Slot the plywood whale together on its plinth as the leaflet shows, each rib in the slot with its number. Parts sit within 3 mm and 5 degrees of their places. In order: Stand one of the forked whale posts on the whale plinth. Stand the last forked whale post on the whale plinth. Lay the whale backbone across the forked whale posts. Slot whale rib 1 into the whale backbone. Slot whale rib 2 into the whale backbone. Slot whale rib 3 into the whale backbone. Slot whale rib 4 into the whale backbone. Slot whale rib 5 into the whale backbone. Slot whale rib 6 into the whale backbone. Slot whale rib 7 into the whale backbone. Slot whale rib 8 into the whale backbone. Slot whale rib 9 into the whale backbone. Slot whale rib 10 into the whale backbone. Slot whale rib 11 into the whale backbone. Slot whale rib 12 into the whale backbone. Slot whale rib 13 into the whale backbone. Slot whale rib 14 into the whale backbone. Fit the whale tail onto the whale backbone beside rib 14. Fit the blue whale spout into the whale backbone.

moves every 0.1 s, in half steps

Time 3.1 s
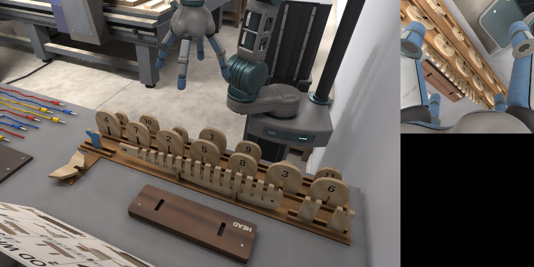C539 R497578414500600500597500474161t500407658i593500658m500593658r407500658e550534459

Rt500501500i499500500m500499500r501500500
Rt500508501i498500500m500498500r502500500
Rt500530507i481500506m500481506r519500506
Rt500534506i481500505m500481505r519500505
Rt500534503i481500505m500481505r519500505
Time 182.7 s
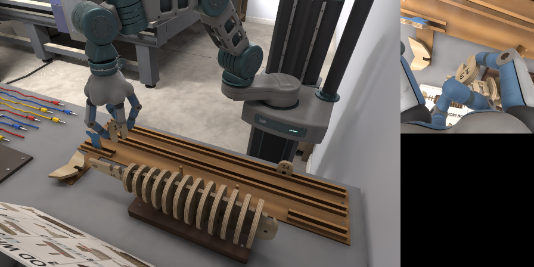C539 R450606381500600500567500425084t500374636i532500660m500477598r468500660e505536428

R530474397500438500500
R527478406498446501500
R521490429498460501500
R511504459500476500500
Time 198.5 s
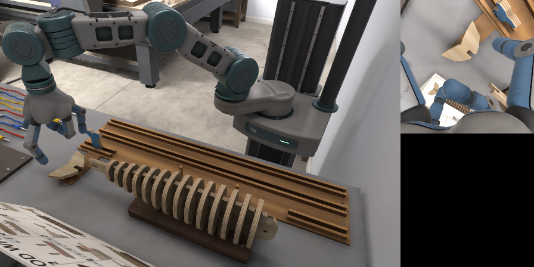C539 R414616378500600500592500461084t500374636i565500658m500477598r434500658e479550409

hold
hold
hold
hold
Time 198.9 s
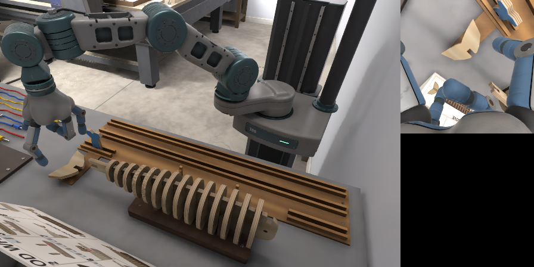C539 R414616377500600500592500461084t500374636i565500658m500477598r434500658e479550409

R493514507
R485530514
R482550516
R485560514
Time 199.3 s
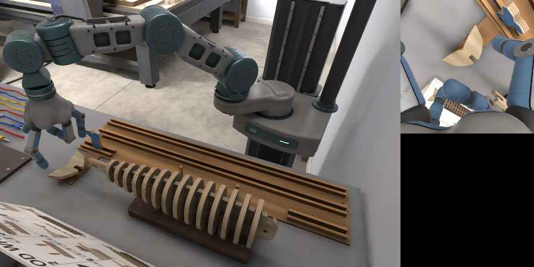C539 R412622380500600500592500461084t500374636i565500658m500477598r434500658e477553410

R491554508
R498540504
R500522500
hold
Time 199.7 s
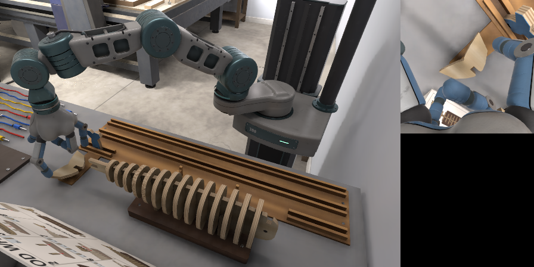C539 R411631381500600500592500461084t500374636i565500658m500477598r434500658e476555410

hold
hold
Rt500510508
Rt500525518
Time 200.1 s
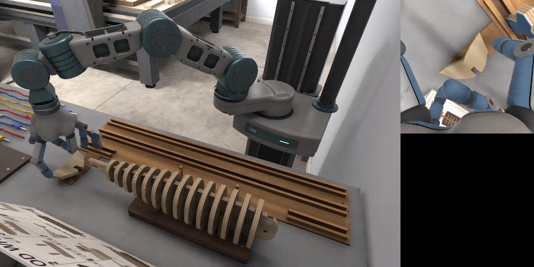C539 R411631381500600500592500461078t500380641i565500658m500477598r434500658e476555410

Rt500527517
Rt500531515
Rt500533511
Rt500533508
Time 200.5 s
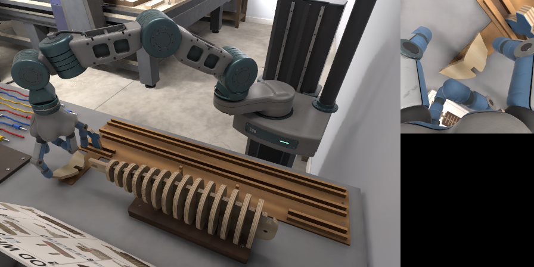C539 R411631381500600500592500461036t500422661i565500658m500477598r434500658e476555410

Rt500534504
Rt500534500
Rt500529497
Rt500520495
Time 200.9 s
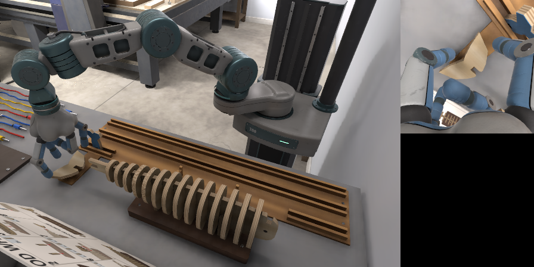C539 R411631381500600500592500461000t500463662i565500658m500477598r434500658e476555410

Rt500512495
hold
hold
R500514500
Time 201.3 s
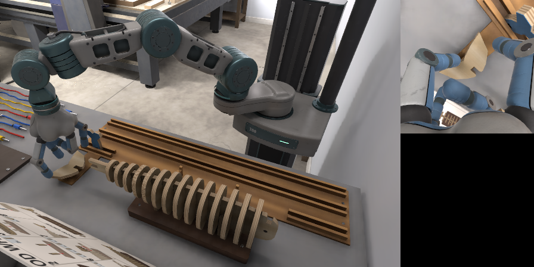C539 R411631381500600500592500461000t500471658i565500658m500477598r434500658e476555410

R498530501
R498538501
R498534501
R500520500
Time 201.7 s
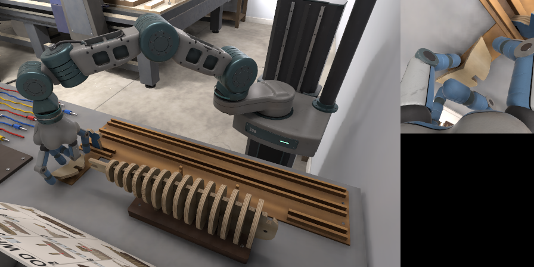C539 R411638381500600500592500461000t500471658i565500658m500477598r434500658e475557410

hold
hold
hold
Rt500511500i484500500r516500500
hold
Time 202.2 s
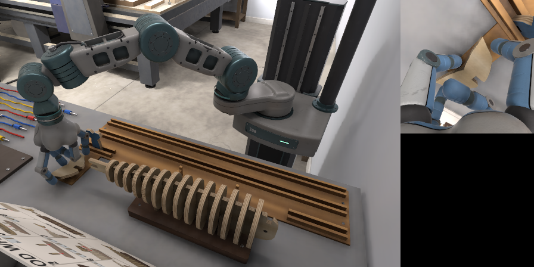C539 R411639381500600500592500461000t500477658i558500658m500477598r442500658e475557410

Rr513500500
Ri489500499r511500499
R500500500500498500500i485500498r515500498
Rt500501499
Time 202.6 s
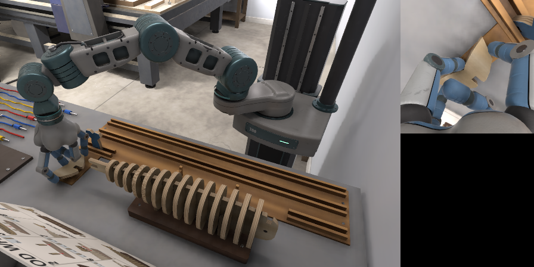C539 R411639381500600500592500461000t500482658i556500658m500477598r444500658e475557410

Rt500502499
Rt500502498
Rt500503498
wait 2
R502480499
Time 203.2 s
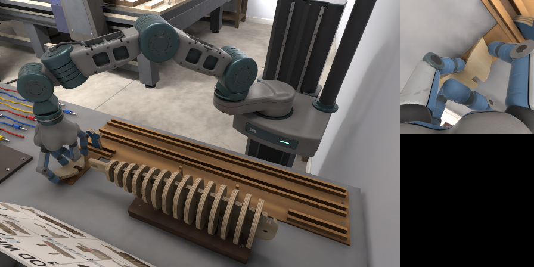C539 R411639381500600500592500462000t500482657i556500658m500477598r444500658e475557410

R507460496
R519446485
R533444474
R538452470
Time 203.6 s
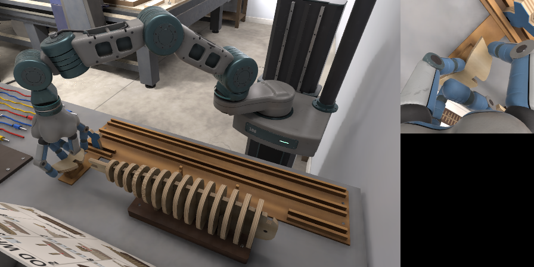C539 R414629378500600500592500462000t500482657i556500658m500477598r444500658e478552409

R537462476
R533474481
R531482485
R521492491
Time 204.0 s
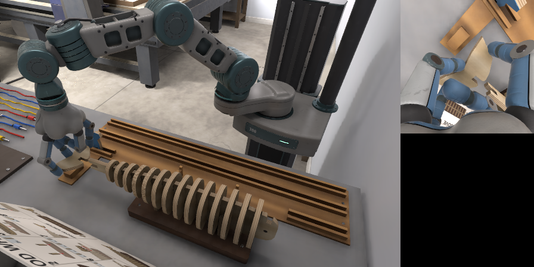C539 R421623373500600500592500462000t500482657i556500658m500477598r444500658e484546408

hold
hold
hold
R500498500
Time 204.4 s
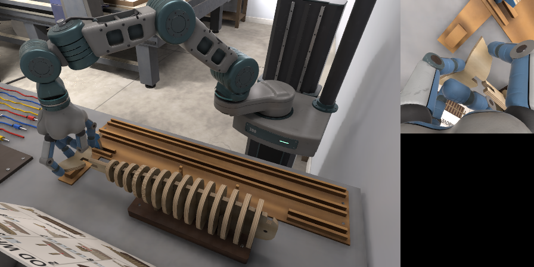C539 R422623373500600500592500462000t500482657i556500658m500477598r444500658e484545408

R506498498
R516498495
R527498490
R532498486
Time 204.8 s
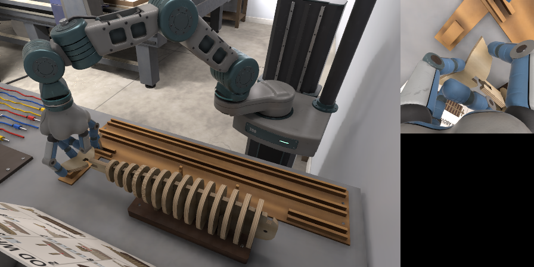C539 R424622372500600500592500462000t500482657i556500658m500477598r444500658e486543408

R530500488
R524500489
R521500491
R521498491
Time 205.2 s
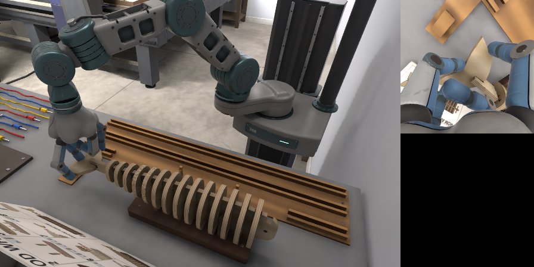C539 R431622370500600500592500462000t500482657i556500658m500477598r444500658e490540407

R523500492
R525500491
R519500492
hold
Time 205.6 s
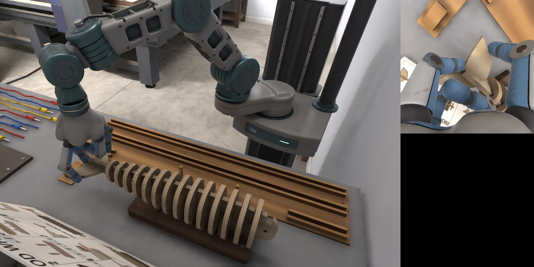C539 R435622368500600500592500462000t500482657i556500658m500477598r444500658e493538407

R502498499
hold
hold
hold
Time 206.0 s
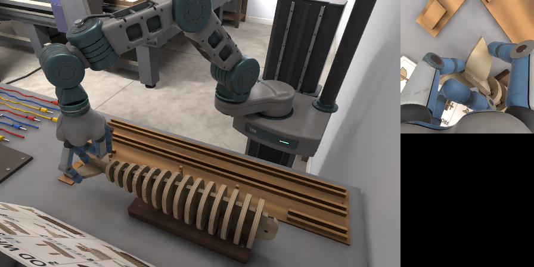C539 R435622368500600500592500462000t500482657i556500658m500477598r444500658e493538407

Rt500487499i511500500r489500500
Rt500490497i517500499r483500499
Rt500490497i518500499r482500499
Rt500482501i506500500r494500500
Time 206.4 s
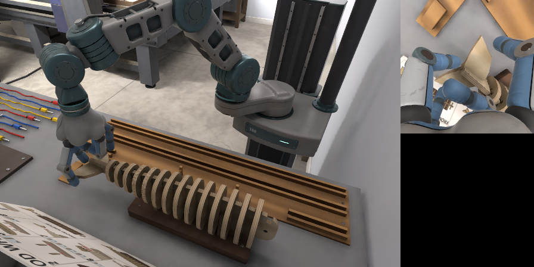C539 R435622368500600500592500462000t500472654i569500658m500477598r430500658e493538407

Rt500483503i496500500r504500500
Ri493500500r507500500
Rr506500500
Ri497500500
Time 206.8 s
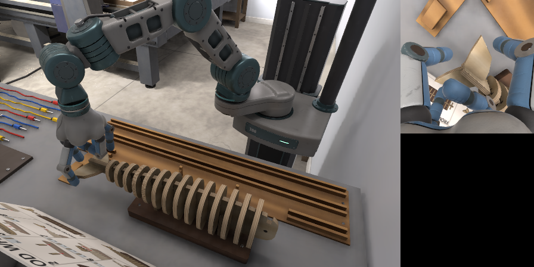C539 R435622368500600500592500462003t500455657i566500658m500477598r434500658e493538407

hold
hold
R498478501
R497460509
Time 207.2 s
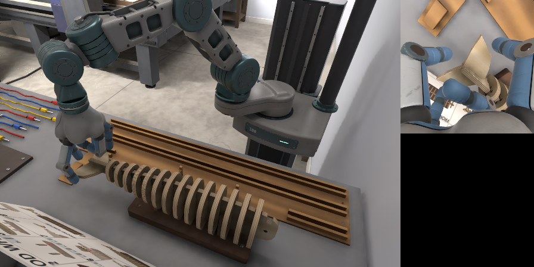C539 R435621368500600500592500462003t500455657i565500658m500477598r436500658e493538407

R484466541
R472486578
R460504603500502500500
R460514610
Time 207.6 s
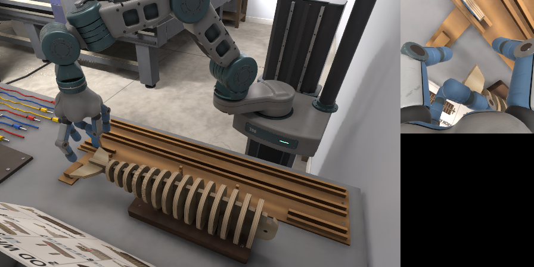C539 R429617384500600500592500461003t500455657i564500658m500477598r436500658e492535415

R464518605
R464516595
R472512574
R482508550
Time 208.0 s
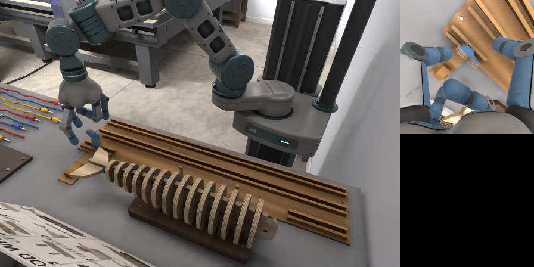C539 R423620401500600500592500461003t500455657i564500658m500477598r436500658e489535425

R492504524
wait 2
R500500500
hold
Rt500495501i483500500r517500500
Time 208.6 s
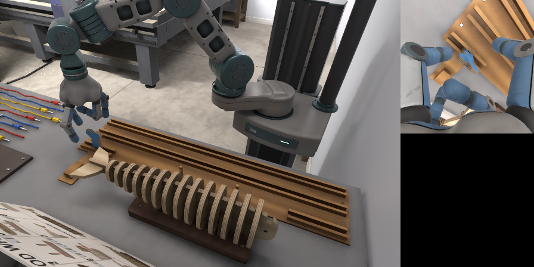C539 R422621404500600500592500461003t500455657i564500658m500477598r436500658e488535427

Ri489500502r511500502
Rt500497500i490500502r510500502
Ri490500502r509500502
Ri489500501r511500501
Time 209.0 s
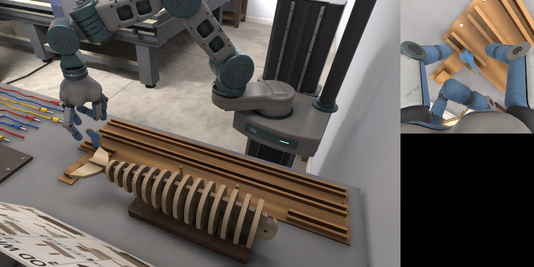C539 R422621404500600500592500461007t500451658i552500660m500477598r448500659e488535427

Ri488500500r512500500
Ri487500499r513500499
Ri487500499r513500499
Ri487500498r512500499
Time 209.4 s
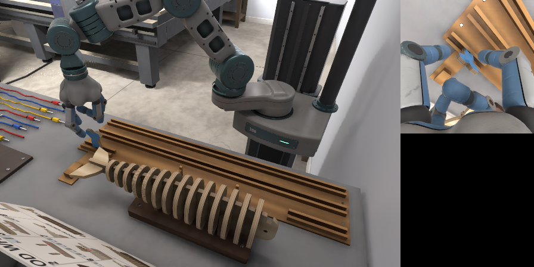C539 R422621404500600500592500461007t500451657i535500660m500477598r465500659e488535427

Ri487500498r512500498
Rr510500498
Rr506500499
hold
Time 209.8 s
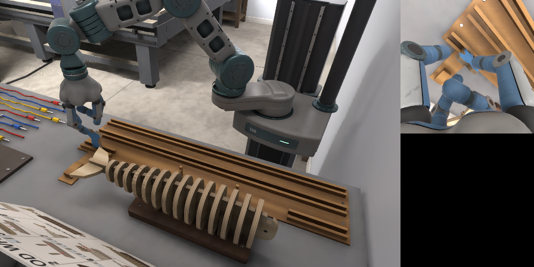C539 R422621404500600500592500461007t500451657i523500658m500477598r477500658e488535427

R500502500
R500516500
R503532501
R503540501
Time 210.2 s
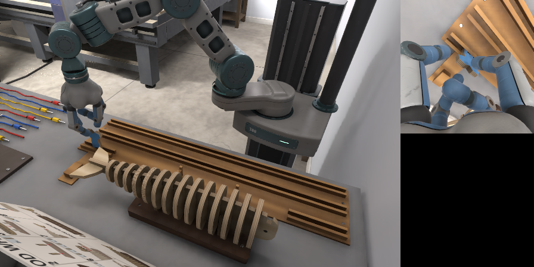C539 R422623405500600500592500461007t500451657i522500658m500477598r478500658e487536426

R500536500
R500520500
R500508500
R500500500
